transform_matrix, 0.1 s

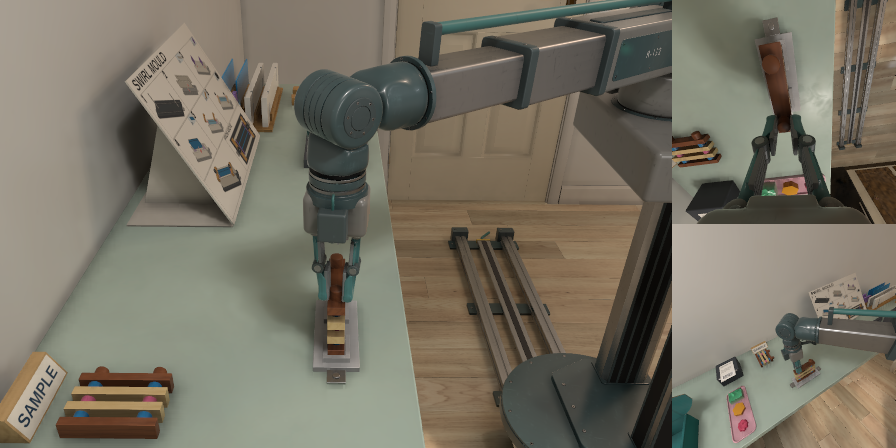R 646 480 111, 0 0 -100, -99 13 0, 16. Camera 649 1088 554, 0 -86 -50, -100 0 1
matrix: -0.133 -0.991 -0.002 0.646 -0.991 0.133 -0.001 0.480 0.001 0.002 -1.000 0.111; gripper: 0.016

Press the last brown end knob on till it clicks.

matrix: -0.133 -0.991 -0.002 0.646 -0.991 0.133 -0.001 0.480 0.002 0.002 -1.000 0.113; gripper: 0.000
